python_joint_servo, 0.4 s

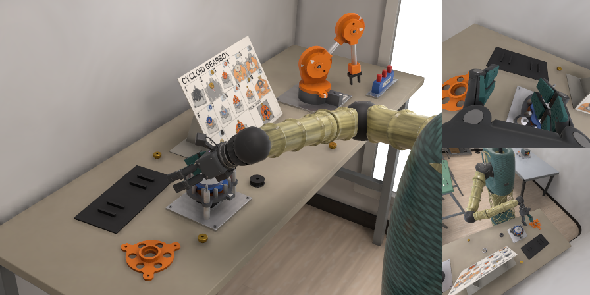R joints 67 33 108 124 25 89 71, 745 15 1011, 79 12 -60, 15 -99 0, 76. Torso joints 661. Base. Camera -121 1034 1888, 51 -69 -51, -80 -60 1
arm.servo_j([1.163, 0.576, 1.883, 2.159, 0.428, 1.548, 1.236])
arm.gripper.move(0.076)
torso.move(0.661)
base.move(0.000, 0.000, 0.000)

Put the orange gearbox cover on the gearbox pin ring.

arm.servo_j([1.123, 0.435, 1.793, 2.059, 0.348, 1.400, 1.184])
torso.move(0.660)
